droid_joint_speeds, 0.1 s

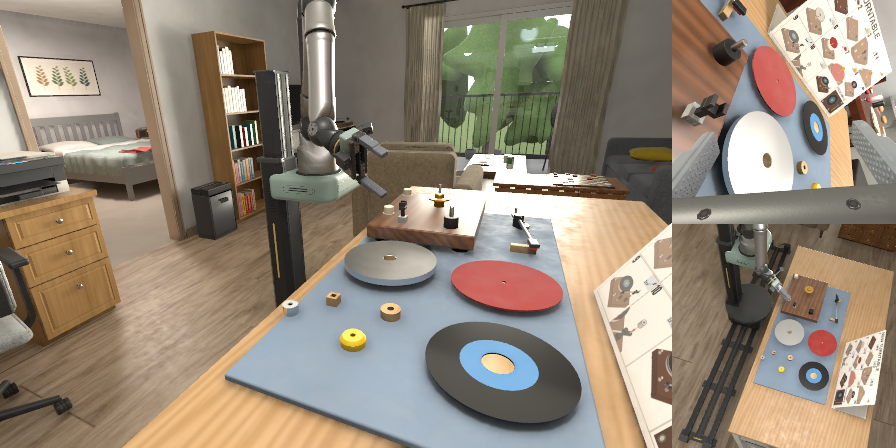R joints 52 23 -7 138 139 54 -53, 403 -374 173, 84 -39 -37, 17 -47 87, 110. Torso joints 526. Base. Camera 663 -1148 343, -41 85 -33, 90 43 -4

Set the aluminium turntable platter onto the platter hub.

[0.18, 0.49, -0.23, -0.19, -0.05, 0.70, -0.66, 0.00, 0.000, 0.000, 0.000, 0.00]
